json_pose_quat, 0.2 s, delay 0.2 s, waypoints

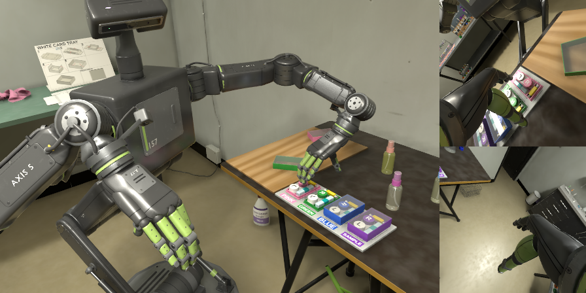R 380 -328 249, 0 0 -100, 100 0 0, 96, tips 15 -12 123, 21 106 124, 4 106 125, -13 107 122, -28 104 102. L 455 251 75, 1 0 -100, 72 69 1, 96, tips 15 13 123, 21 -103 125, 4 -107 125, -12 -108 121, -27 -103 103. Base. Camera 709 -628 620, -51 74 -44, 84 53 -8
{"right": {"position": [0.380, -0.328, 0.249], "rotation": [0.002, -0.707, -0.707, 0.000], "gripper": 0.096, "thumb": [0.015, -0.012, 0.123], "index": [0.021, 0.106, 0.124], "middle": [0.004, 0.106, 0.125], "ring": [-0.013, 0.107, 0.122], "little": [-0.028, 0.104, 0.102]}, "left": {"position": [0.455, 0.251, 0.075], "rotation": [0.007, 0.392, 0.920, 0.001], "gripper": 0.096, "thumb": [0.015, 0.013, 0.123], "index": [0.021, -0.103, 0.125], "middle": [0.004, -0.107, 0.125], "ring": [-0.012, -0.108, 0.121], "little": [-0.027, -0.103, 0.103]}, "base": [0.000, 0.000, 0.000]}

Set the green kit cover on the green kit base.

{"right": {"rotation": [0.001, -0.707, -0.707, 0.000]}, "left": {"position": [0.403, 0.294, 0.074], "rotation": [0.002, 0.482, 0.876, 0.000], "index": [0.021, -0.107, 0.124], "middle": [0.004, -0.108, 0.125], "little": [-0.028, -0.105, 0.101]}}
